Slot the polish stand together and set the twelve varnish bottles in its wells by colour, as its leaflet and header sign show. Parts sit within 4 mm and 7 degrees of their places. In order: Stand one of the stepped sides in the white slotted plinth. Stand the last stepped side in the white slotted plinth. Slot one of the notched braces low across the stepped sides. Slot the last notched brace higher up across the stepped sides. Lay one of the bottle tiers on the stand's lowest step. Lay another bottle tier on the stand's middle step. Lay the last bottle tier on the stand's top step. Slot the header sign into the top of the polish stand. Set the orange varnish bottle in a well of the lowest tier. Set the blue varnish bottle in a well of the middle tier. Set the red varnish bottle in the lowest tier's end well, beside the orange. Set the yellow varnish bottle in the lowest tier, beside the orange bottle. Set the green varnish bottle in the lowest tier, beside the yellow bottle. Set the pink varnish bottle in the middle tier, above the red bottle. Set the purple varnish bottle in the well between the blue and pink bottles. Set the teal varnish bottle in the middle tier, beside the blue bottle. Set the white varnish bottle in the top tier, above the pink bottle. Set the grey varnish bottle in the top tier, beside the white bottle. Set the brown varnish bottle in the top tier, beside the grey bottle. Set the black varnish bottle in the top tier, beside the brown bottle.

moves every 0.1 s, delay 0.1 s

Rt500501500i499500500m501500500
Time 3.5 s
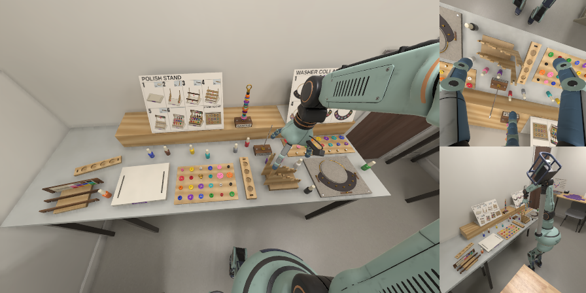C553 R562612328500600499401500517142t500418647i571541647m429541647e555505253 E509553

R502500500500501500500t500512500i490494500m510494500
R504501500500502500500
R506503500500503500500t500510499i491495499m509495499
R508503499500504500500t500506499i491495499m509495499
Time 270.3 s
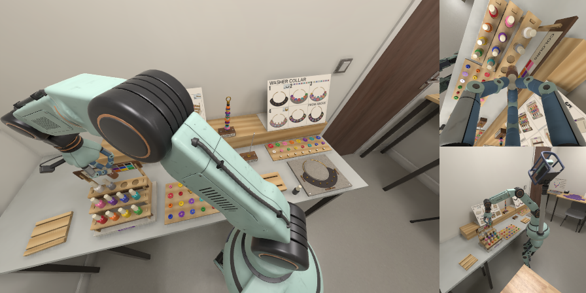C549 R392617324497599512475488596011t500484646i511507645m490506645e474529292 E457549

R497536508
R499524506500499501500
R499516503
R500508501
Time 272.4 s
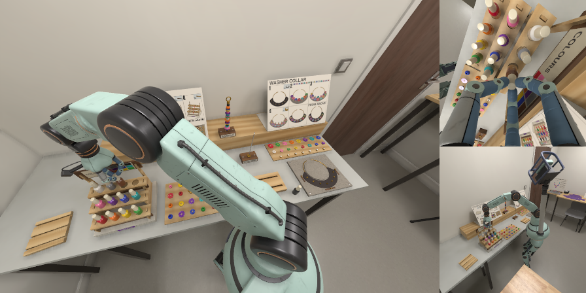C549 R391630327500600499475501597011t500484645i511506645m490506645e468538298 E457549

R500509499502500501500
R500510499502500501500
R500509500
R500507500
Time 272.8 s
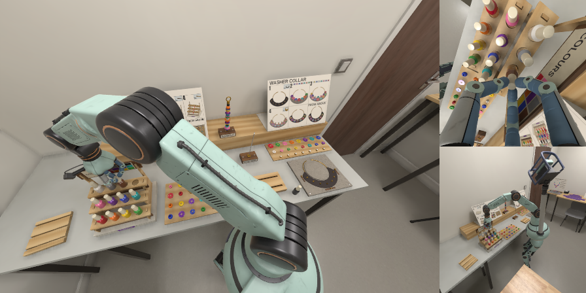C549 R391634326499600501475498597011t500484645i511506645m490506645e468538297 E457549

R500506500
R500504500
hold
hold
R500500500
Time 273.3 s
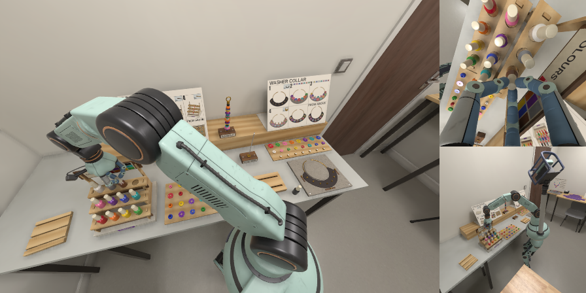C549 R391636326499600501475498597011t500485645i511506645m490506645e467539297 E457549

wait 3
R500500500
Rt500509496i494493496m504495497
hold
hold
Rt500506497i496495497m503496498
Rt500502499i499499499m501499499
Rt500499500i501501500m499501500
Rt500498500i502501500m498501500
Rt500498500m498501500
hold
Rt500501500
Rt500501500
hold
hold
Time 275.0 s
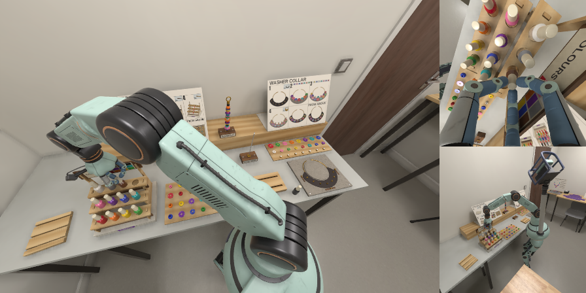C549 R391636326499600501475498597016t500483646i514508645m487507645e467538297 E457549

R500492500t500497500i503501500m498501500
R501485500
R504485499i503502500m496502500
R510490499t500498500i503502501m496502501
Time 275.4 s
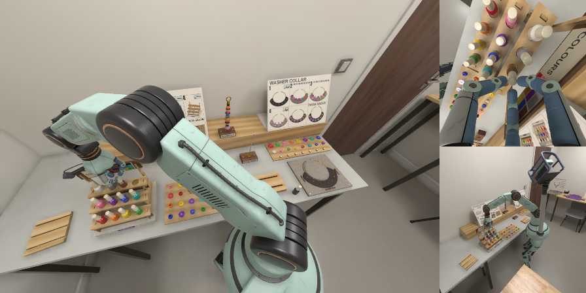C549 R392632326499600501475498597020t500480646i516509645m486508645e468537297 E457549

R523494499i503502501m496502501
R537498500t500498501i502502501m497502501
R550500502
R560502504i501501501
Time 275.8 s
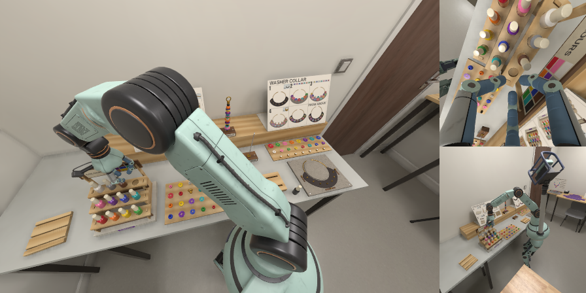C549 R404630326499600501475498597027t500478646i519511646m481510646e476530296 E457549

R564503506
R565504507
R565505508
R564506509
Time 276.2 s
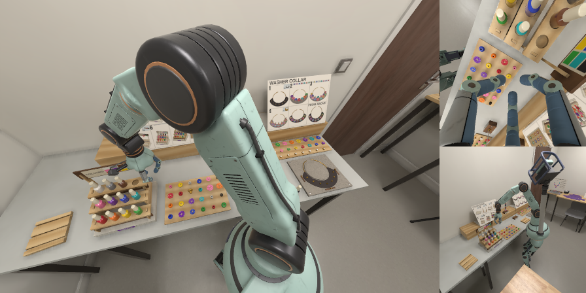C549 R431631329498600501475498597029t500477647i520512647m481511646e492517294 E457549

R564507510
R564507511
R564507511
R564507511
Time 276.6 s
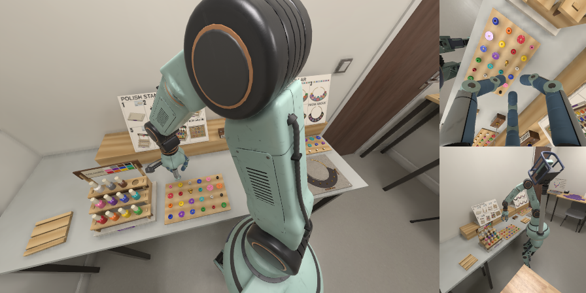C549 R459634333498600501475498597029t500477647i520512647m481511646e507511292 E457549

R563508510
R564508510
R564509511
R564509510
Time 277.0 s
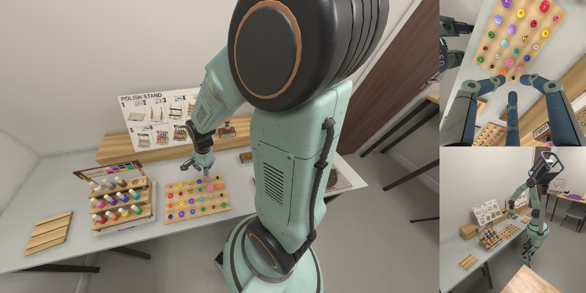C549 R486637337497600501475499597029t500477647i520512647m481511646e518507290 E457549

R564509510501500498500
R564509509
R563510508
R564510508
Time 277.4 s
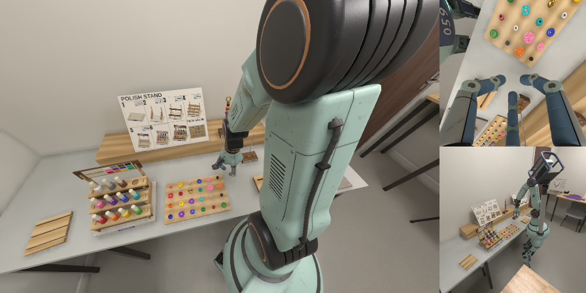C549 R514641341498600501475498597029t500477647i520512647m481511646e524506291 E457549

R565511506
R566511505501501499500
R566512504501504501500
R566512502502506503500
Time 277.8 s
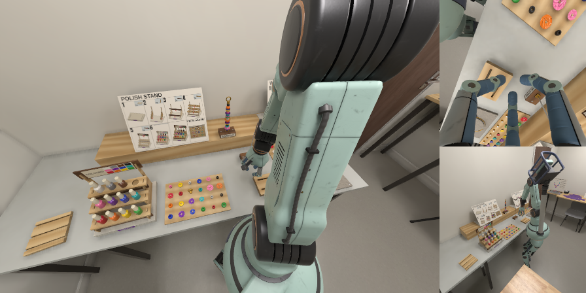C549 R542646343496600502477497597029t500477647i520512647m481511646e531507297 E457549

R565512500503507504500
R565512497503509505500
R565513494503510505500
R565514490503509506500
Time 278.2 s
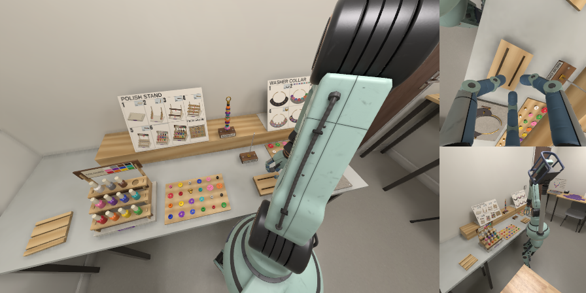C549 R569651342488599507489492599029t500477647i520512647m481511646e546511305 E457549

R562514486502508506500
R557514483501507505500
R544511483501505503500
R531510485501504501500
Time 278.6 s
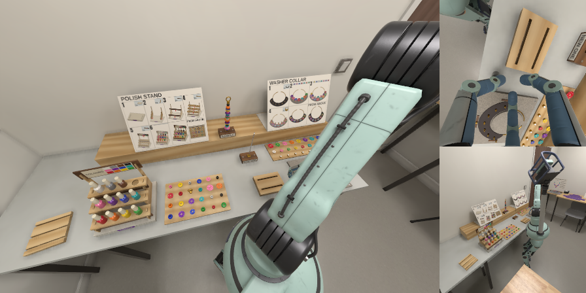C549 R594656335480597512501488599029t500477647i520512647m481511646e567518307 E457549

R516510491500502500500
R507510496
R502506499
hold
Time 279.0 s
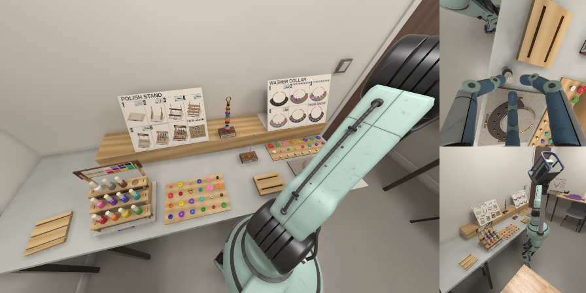C549 R600660332479597513504488599029t500477647i520512647m481511646e576522307 E457549

hold
hold
hold
R500510501t500502499i497498498m502499499
R501520501t500506498i493496497m506497498
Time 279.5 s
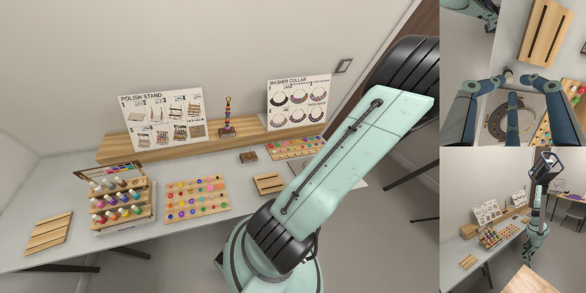C549 R600660332480597512504488599029t500477647i520512647m481511646e576522307 E457549

R501523501t500505500i496498500m503498501
R501519500
R500511500t500499500m500500501
Rt500504498i494496497m507496497
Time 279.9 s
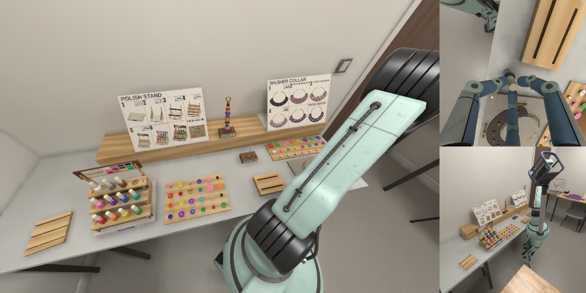C549 R600669332479597512503488599020t500482646i515509646m484509646e582527311 E457549

Rt500502500i498499499m503498499
Rt500505499i495497498m506497498
Rt500507497i492495496m509495495
Rt500507496i491494495m510494494
